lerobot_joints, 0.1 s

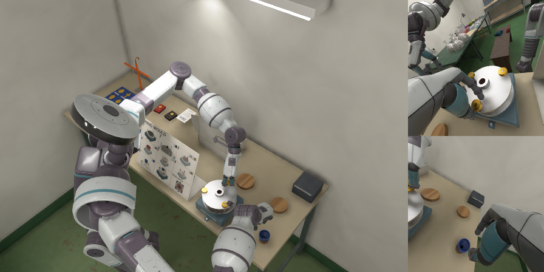R joints 94 55 -90 119 55 -53 38, 638 -116 983, 0 0 -100, 82 57 0, 22, tips 21 29 153, 22 88 155, 9 54 93. L joints 102 59 -104 115 111 -50 -58, 530 158 939, 0 1 -100, 18 98 1, 1, tips 2 -42 153, 42 -74 155, 9 -55 88. Torso joints 517. Base. Camera 388 -939 2440, 2 69 -72, 100 -7 -4
{"right_j1.pos": 93.7, "right_j2.pos": 55.0, "right_j3.pos": -89.6, "right_j4.pos": 119.5, "right_j5.pos": 55.4, "right_j6.pos": -53.4, "right_j7.pos": 38.5, "right_grip.pos": 19, "right_thumb_x.pos": 21.0, "right_thumb_y.pos": 28.5, "right_thumb_z.pos": 153.0, "right_index_x.pos": 22.1, "right_index_y.pos": 88.1, "right_index_z.pos": 154.8, "right_middle_x.pos": 8.7, "right_middle_y.pos": 54.2, "right_middle_z.pos": 92.9, "left_j1.pos": 101.9, "left_j2.pos": 59.1, "left_j3.pos": -104.4, "left_j4.pos": 114.7, "left_j5.pos": 111.0, "left_j6.pos": -50.0, "left_j7.pos": -58.3, "left_grip.pos": 1, "left_thumb_x.pos": 1.5, "left_thumb_y.pos": -42.4, "left_thumb_z.pos": 153.4, "left_index_x.pos": 42.0, "left_index_y.pos": -73.8, "left_index_z.pos": 154.7, "left_middle_x.pos": 8.9, "left_middle_y.pos": -54.5, "left_middle_z.pos": 87.5, "t1.pos": 517.1, "forward.pos": 0.0, "left.pos": 0.0, "turn_left.pos": 0.0}

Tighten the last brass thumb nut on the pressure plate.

{"right_j1.pos": 93.7, "right_j2.pos": 54.9, "right_j3.pos": -89.6, "right_j4.pos": 119.5, "right_j5.pos": 55.4, "right_j6.pos": -53.4, "right_j7.pos": 38.5, "right_grip.pos": 19, "right_thumb_x.pos": 21.2, "right_thumb_y.pos": 28.4, "right_thumb_z.pos": 153.0, "right_index_x.pos": 22.1, "right_index_y.pos": 87.4, "right_index_z.pos": 154.8, "right_middle_x.pos": 8.6, "right_middle_y.pos": 54.1, "right_middle_z.pos": 92.9, "left_j1.pos": 101.9, "left_j2.pos": 59.1, "left_j3.pos": -104.4, "left_j4.pos": 114.7, "left_j5.pos": 111.0, "left_j6.pos": -50.0, "left_j7.pos": -58.3, "left_grip.pos": 11, "left_thumb_x.pos": 12.3, "left_thumb_y.pos": -33.3, "left_thumb_z.pos": 153.4, "left_index_x.pos": 31.2, "left_index_y.pos": -82.4, "left_index_z.pos": 154.7, "left_middle_x.pos": 8.8, "left_middle_y.pos": -54.6, "left_middle_z.pos": 86.9, "t1.pos": 517.2, "forward.pos": 0.0, "left.pos": 0.0, "turn_left.pos": 0.0}
